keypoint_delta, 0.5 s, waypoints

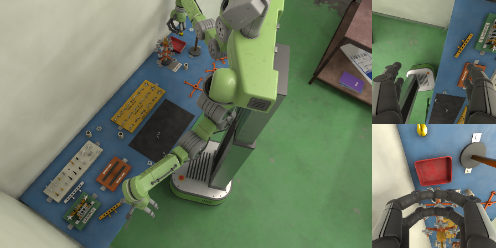R 49 1365 1371, -13 97 -21, 83 -1 -56, 0, tips 18 -7 130, 18 7 131, -18 6 129, -18 -5 130. L -90 1293 285, 0 100 0, -93 0 38, 126, tips 18 74 147, 18 -74 147, -18 -74 147, -18 74 147. Base. Camera 1505, 8 88 47, 100 -9 0

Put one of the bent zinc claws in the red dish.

R504576505508502504511502508t500507495i500487492m500489494r500511493 L500500500 B500500500
